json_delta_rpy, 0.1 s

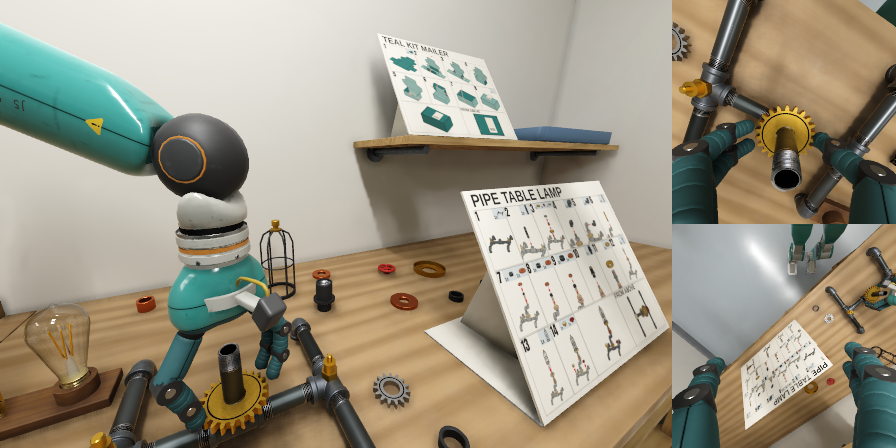R 461 -212 480, 0 0 -100, 0 100 0, 126, tips 0 -75 146, 12 74 147, -12 74 147. L 385 183 76, 0 -1 -100, -90 43 -1, 64, tips 0 41 145, 12 -40 146, -12 -40 146. Base. Head 14 15. Camera 199 23 312, 94 24 -25, 25 -97 0

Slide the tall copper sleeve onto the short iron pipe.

{"left": {"position": {"x": -0.1, "y": 0.0, "z": 10.8}, "grip": 0.50}}
